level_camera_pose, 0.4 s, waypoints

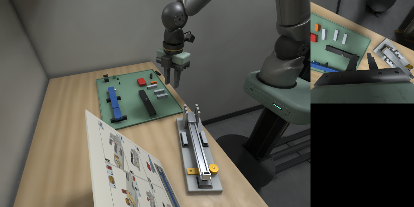R 54 331 542, 0 100 0, 74 0 -67, 31. Camera 469, -2 62 78, 100 2 0
R513583385500600500574500433031

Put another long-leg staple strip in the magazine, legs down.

R506595405500600500544500410031
